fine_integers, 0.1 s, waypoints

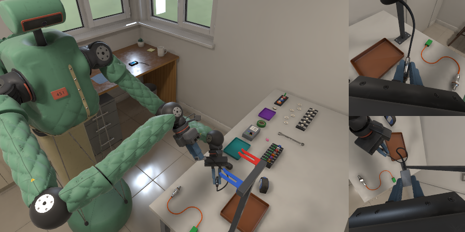R 811 127 354, 65 -2 -76, 76 -11 65, 24. L 881 216 130, 47 -61 -64, -86 -47 -18, 15. Camera 1089 -411 1055, -46 62 -63, 80 60 0
81122,12700,35361,19233,17103,6929,2387,88140,21602,13032,21965,-14298,11542,1472

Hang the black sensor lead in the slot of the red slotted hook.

83046,12772,41593,15265,18773,5219,12,89533,20121,14702,21900,-12072,13754,13
